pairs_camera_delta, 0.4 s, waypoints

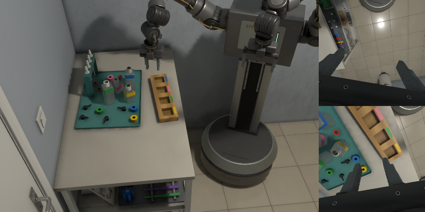R -32 -195 1650, 4 71 71, 98 12 -17, 45. L 418 -169 1407, 4 71 71, 94 22 -27, 110. Base. Camera 1289, -4 -71 -71

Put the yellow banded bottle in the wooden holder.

R: position x=-127 y=+40 z=+93 rotation rx=-0.2 ry=-5.3 rz=-4.6 | L: position x=-1 y=+0 z=+0 | base forward=+0 left=+0 turn_left=+0.0
